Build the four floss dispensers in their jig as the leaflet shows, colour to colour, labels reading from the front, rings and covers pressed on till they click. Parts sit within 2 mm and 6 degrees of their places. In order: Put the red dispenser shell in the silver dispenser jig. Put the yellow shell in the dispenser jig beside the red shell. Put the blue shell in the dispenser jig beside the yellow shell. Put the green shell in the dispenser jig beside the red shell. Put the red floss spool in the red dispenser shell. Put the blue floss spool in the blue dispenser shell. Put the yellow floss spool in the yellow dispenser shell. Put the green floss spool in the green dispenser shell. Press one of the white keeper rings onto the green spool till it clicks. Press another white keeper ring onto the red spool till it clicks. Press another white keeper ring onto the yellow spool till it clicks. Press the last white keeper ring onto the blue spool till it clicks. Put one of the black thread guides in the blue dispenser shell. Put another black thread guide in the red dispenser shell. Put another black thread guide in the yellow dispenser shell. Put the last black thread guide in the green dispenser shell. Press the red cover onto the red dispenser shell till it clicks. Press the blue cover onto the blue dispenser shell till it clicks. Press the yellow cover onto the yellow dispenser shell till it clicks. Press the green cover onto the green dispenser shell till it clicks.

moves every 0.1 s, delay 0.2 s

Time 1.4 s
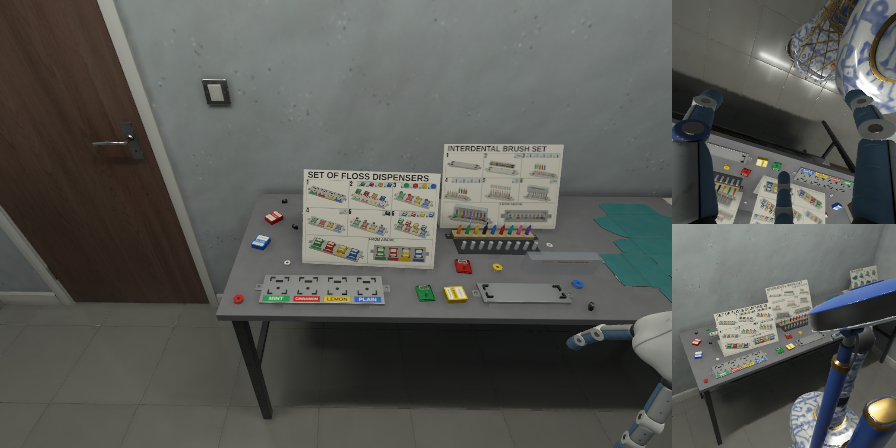C538 R599610297500600499401500515142t500418647i571541647m429541647e541531242 E509538

hold
R500497500
R500490500e500491500
R500482500e500482500
R500477500e500477500
R500476500e500478500
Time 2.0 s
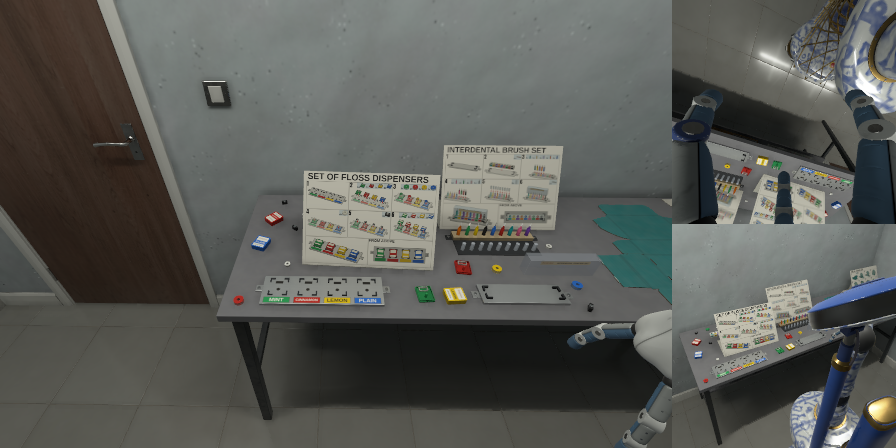C538 R599609297500600500401500515142t500418647i571541647m429541647e541532242 E509538

R500478500e500479500
R500485500e501481501
hold
hold
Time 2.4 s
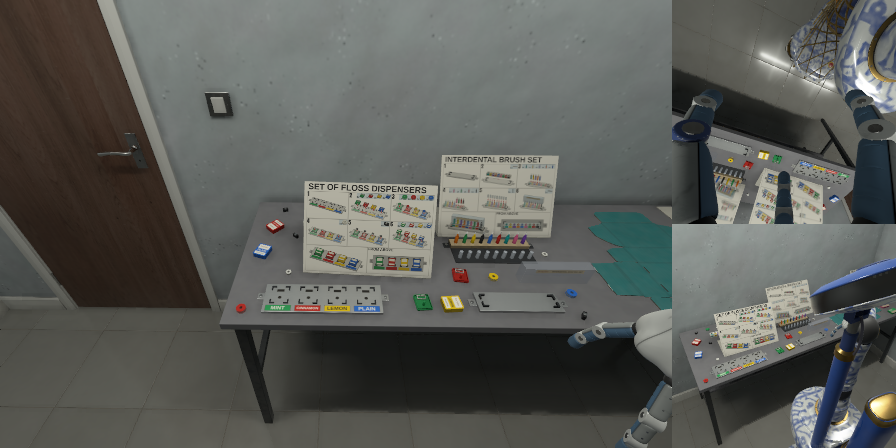C538 R599609297500600500401500515142t500418647i571541647m429541647e541532242 E509538

hold
hold
hold
R503498505500502500500t500504500i497498500m503498500
R506497510501504500500t500509500i492495500m508495500
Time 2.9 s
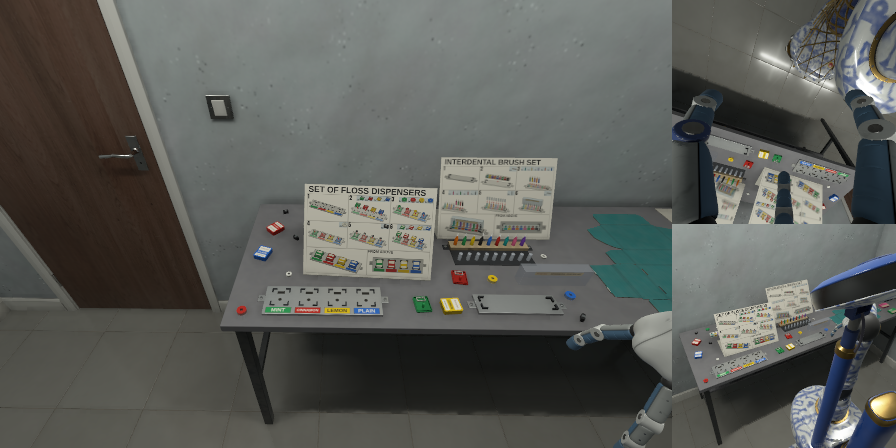C538 R598610297500600499401500515142t500418647i571541647m429541647e541531242 E509538

R511496518501507500500t500512500i490494500m510494500
R515496525500509500500t500510500i491495500m509495500
R519498534500512500500t500507500i491495500m509495500
R522500539500514499500t500505500i491495500m509495500
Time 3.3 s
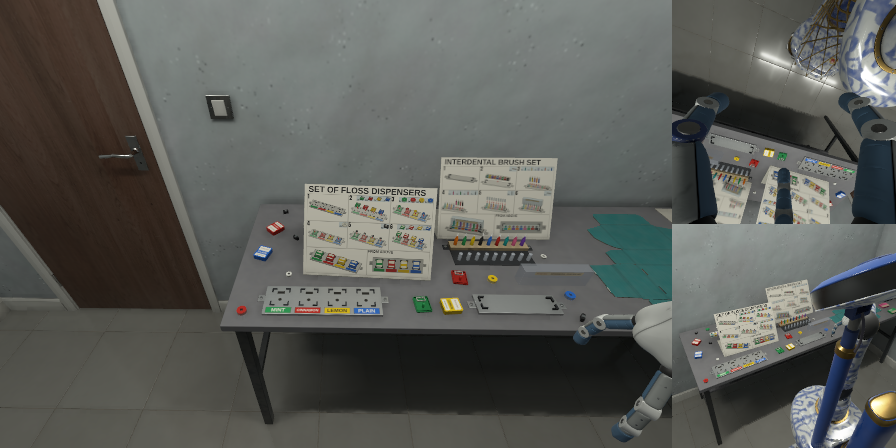C538 R601609302500600500402500520130t500427647i563536647m437536647e543531246 E509538

R520502536500513499500t500505500i491495500m509495500
R516504528501511500500t500506500i491495500m509495500
R511503518501507500500t500507500i491495500m509495500
R507502511501504499500t500508500i491495500m509495500
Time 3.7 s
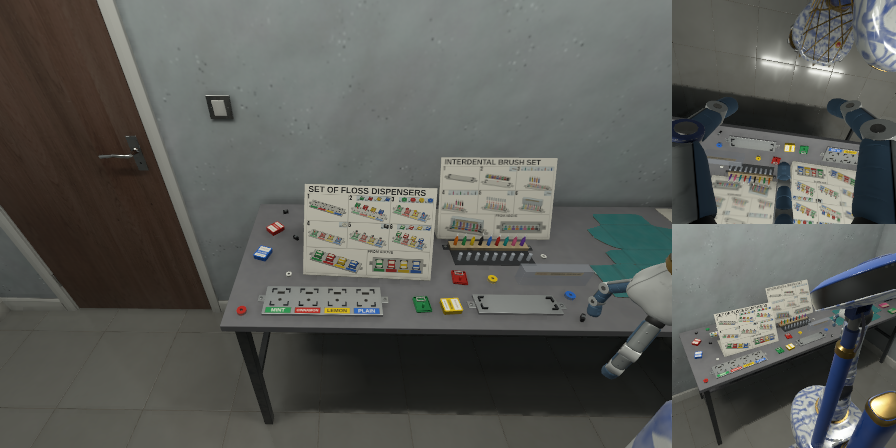C538 R609608316500600499408500538107t500436647i552530647m448530647e552532260 E509538

R502501505501502499500t500508500i490494500m510494500
Rt500508500i490494500m510494500
Rt500508500i490494500m510494500
Rt500508500i489494500m511494500
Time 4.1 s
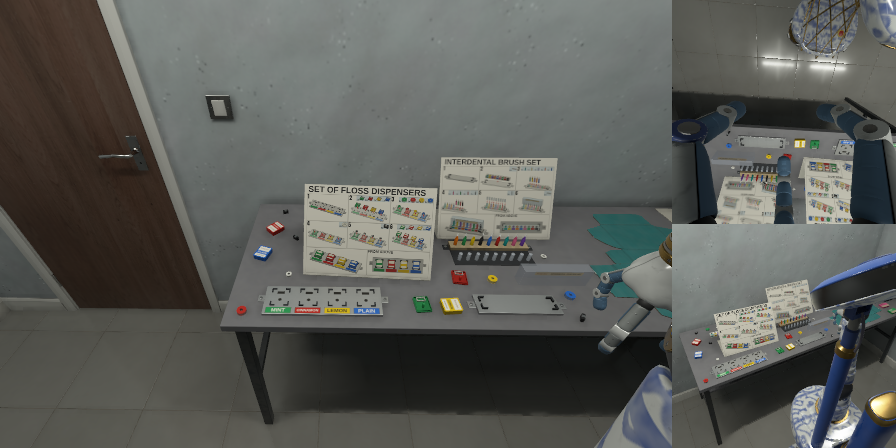C538 R613610322500600500411500545085t500445647i542524647m458524647e556533265 E509538

Rt500511500i489494500m511494500
Rt500512499i489493499m511493499 B501500500
Rt500513499i489493499m511493499 B505499501
Rt500513500i489494500m511493500 B510499502
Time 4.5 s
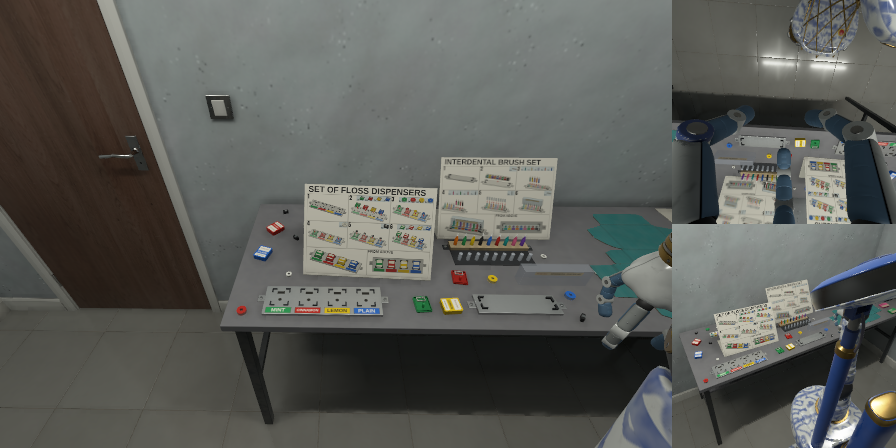C538 R613610322500600500411500545059t500456647i529517647m471517647e556533265 E509538

Rt500512500i491495500m509495500 B516498504
R500500501t500512500i495498500m505498500 B522498505
Rt500512500i496498500m503498500 B527497506
Rt500506498i490495496m510495496 B532496507
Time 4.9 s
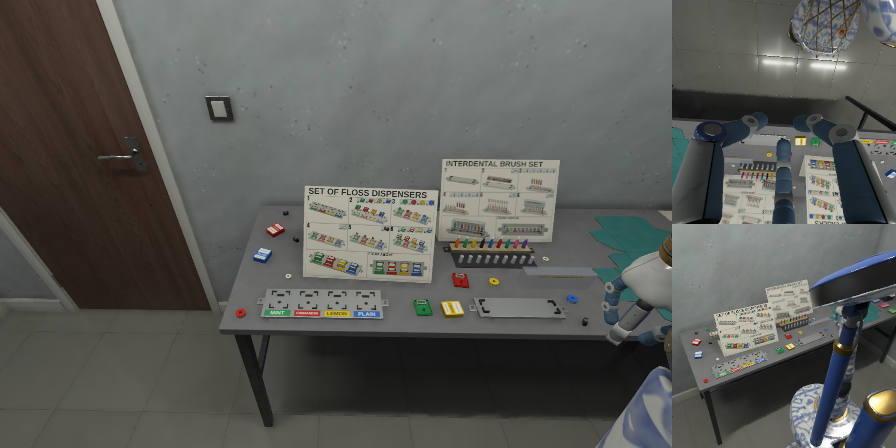C538 R613610322500600500411500545029t500472647i517510647m483509647e556533265 E509538

Rt500501500i499499500m501499500 B536496508
Rt500502500i499499500m501500500 B540496509
Rt500511496i490494494m511494494 B543496510
Rt500500501i502501501m498501501 B545495510
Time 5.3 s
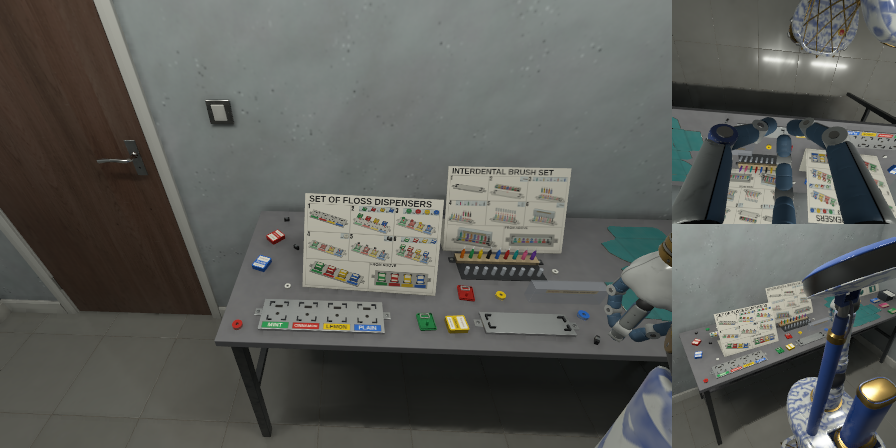C538 R613610322500600500411500545012t500482646i510506645m490506645e556533265 E509538

Rt500500501 B546495510
B546495510
B547495511
B546495511
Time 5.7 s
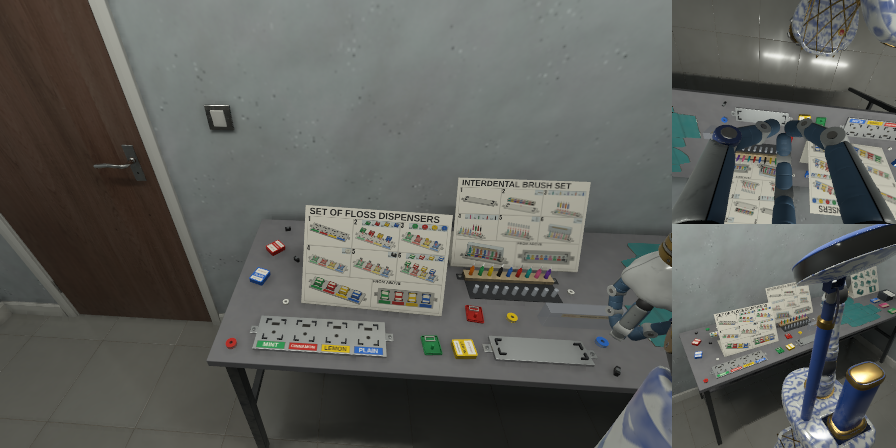C538 R613610322500600500411500545010t500485646i510506645m490506645e556533265 E509538

B544495510
B542496509
B539496508
B535496508
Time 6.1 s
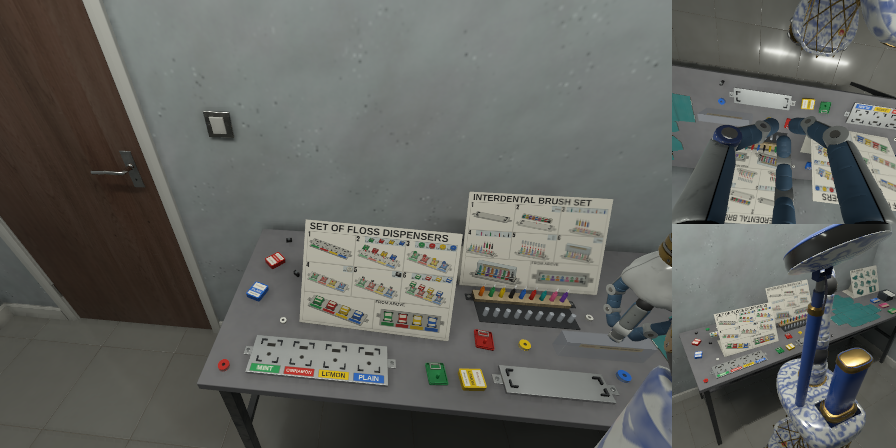C538 R613610322500600500411500545014t500485646i513507647m487507647e556533265 E509538

B530497507
B525497505
B520498504
B514498503
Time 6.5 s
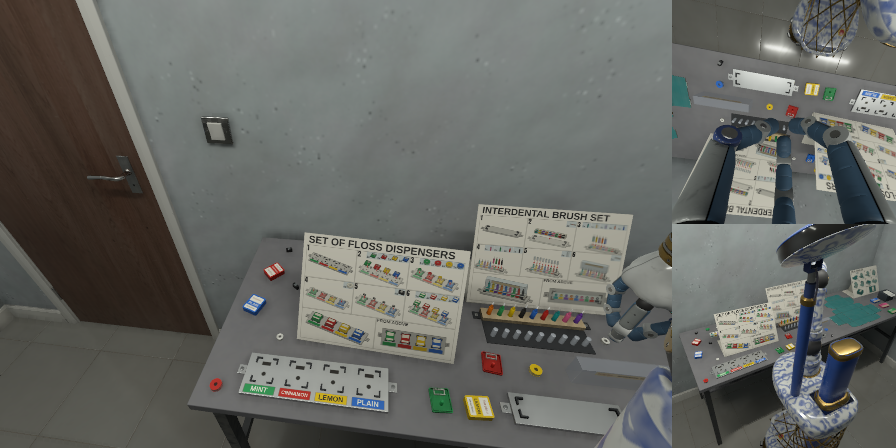C538 R613610322500600500411500545014t500485646i513507647m487507647e555533265 E509538

B508499502
hold
hold
hold
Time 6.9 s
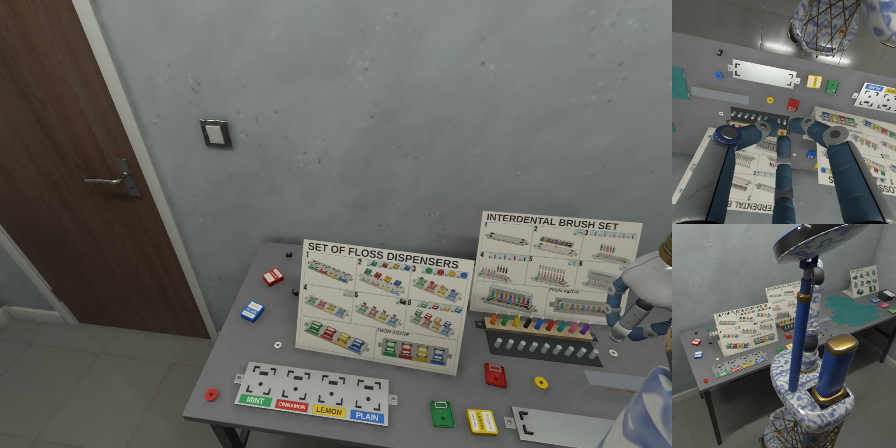C538 R613610322500600500411500545014t500485646i513507647m487507647e556533265 E509538

hold
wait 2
E495505
E475524
E449550
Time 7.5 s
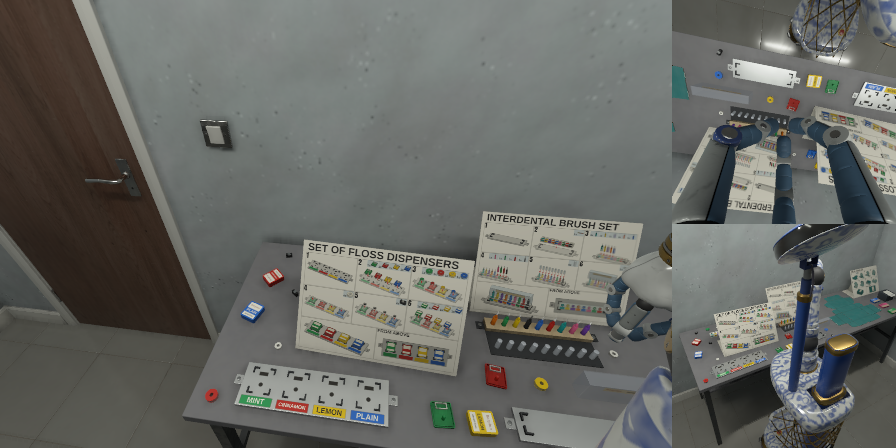C538 R613610322500600500411500545014t500485646i513507647m487507647e556533265 E509538

E430568
E432566
E454545
hold
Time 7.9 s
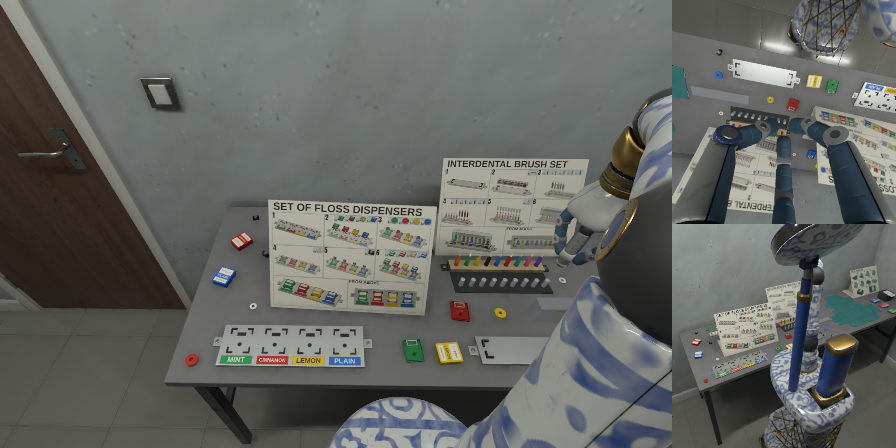C547 R595606342500600500405500530014t500485646i513507647m487507647e548529276 E499548

hold
hold
hold
hold
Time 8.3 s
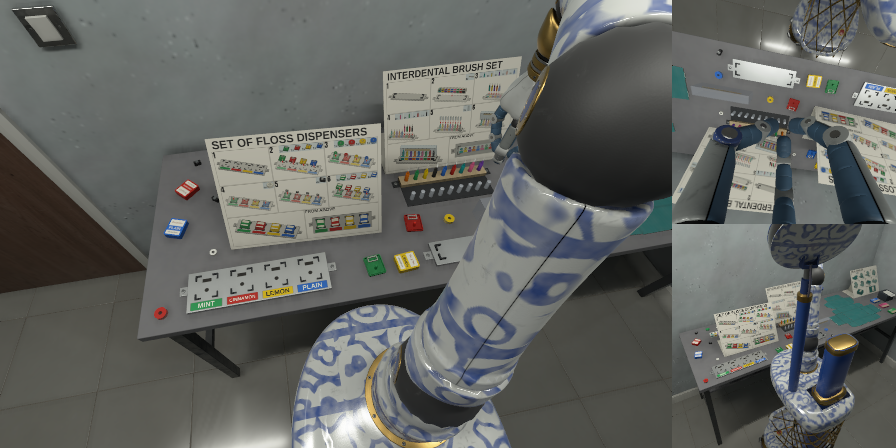C556 R576602358500600500401500515014t500485646i513507647m487507647e540526286 E490556

hold
R498506502500501500500
R497514504
R494525507500503501500
R491535510500504500500
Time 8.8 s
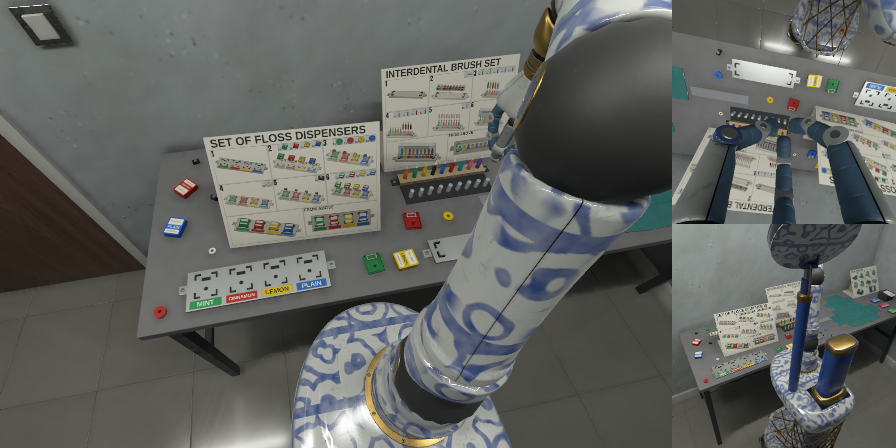C556 R575604359500600500401500515014t500485646i513507647m487507647e540526286 E490557

R489546512500505500500
R487553514500506500500
R486558515501507500500
R486558515501507500500
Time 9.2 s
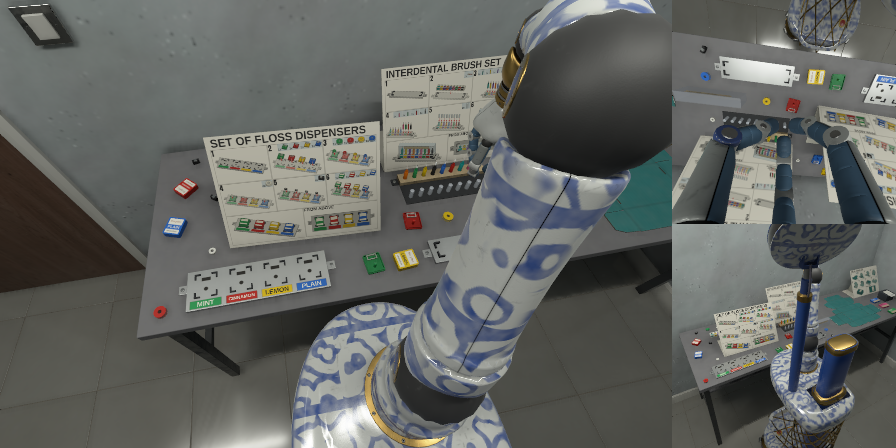C556 R571621363500600499402500521014t500485646i513507647m487507647e541528292 E490557

R486558514501506500500
R487559514501506500500
R487558515501506499500
R487558514501506499500
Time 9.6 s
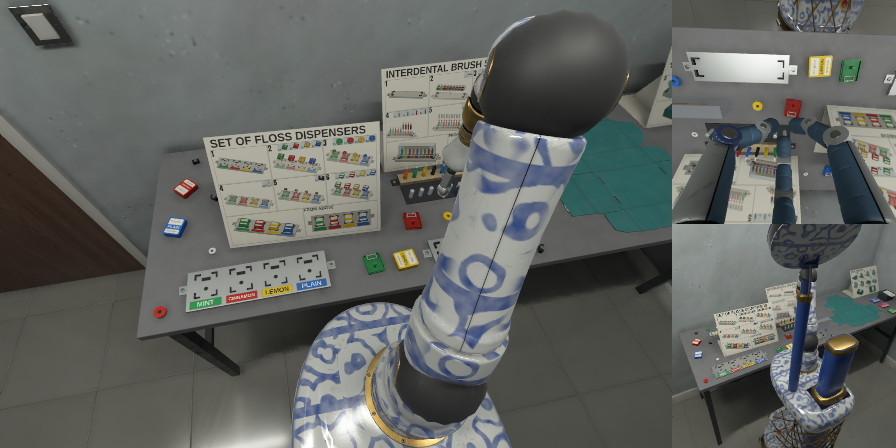C556 R565646369499600499405500531014t500485646i513507647m487507647e542534306 E490557

R487558514501506500500
R487557513501506500500
R489549512501505500500
R492538509501504500500
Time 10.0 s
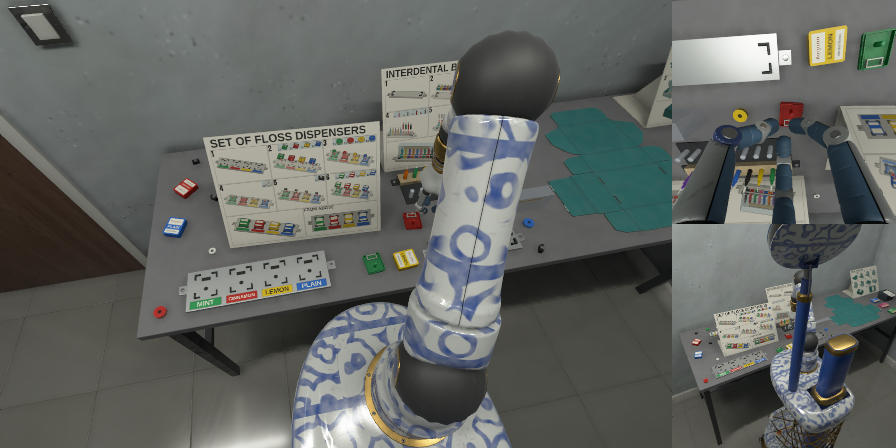C556 R560671375500600499408500539014t500485646i513507647m487507647e542545322 E490557

R495526506501503500500
R496515503
R498506502
hold
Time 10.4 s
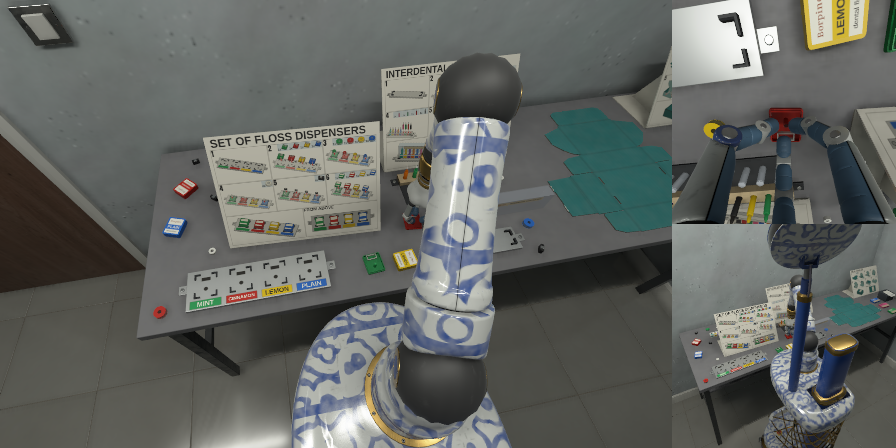C556 R557686378500600499410500544014t500485646i513507647m487507647e542557333 E490557

R500500500
hold
R500500500
R500501501501501500500
R499503502
R499507502500501500500
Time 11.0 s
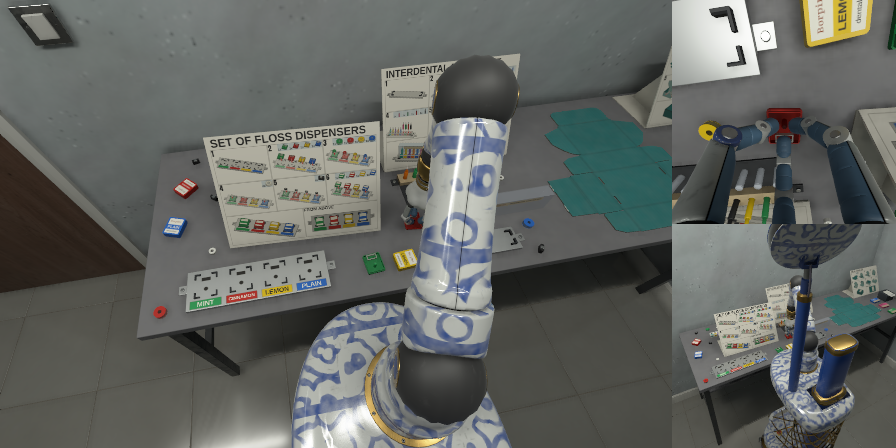C556 R556687378500600500410500544014t500485646i513507647m487507647e542558334 E490557

R500511501
R500510500
R500507500
hold
